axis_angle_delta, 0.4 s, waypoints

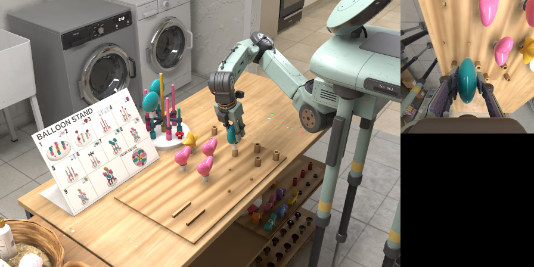R 462 176 173, -1 -33 -94, 100 0 -1, 34. Base. Camera -307 1350 1068, 52 -66 -54, -79 -62 -1

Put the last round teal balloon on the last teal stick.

position: 14.1 -2.4 4.2; rotation: -0.45 -0.85 0.27 0.6; gripper: 0.0
base: 0.0 0.0 0.0
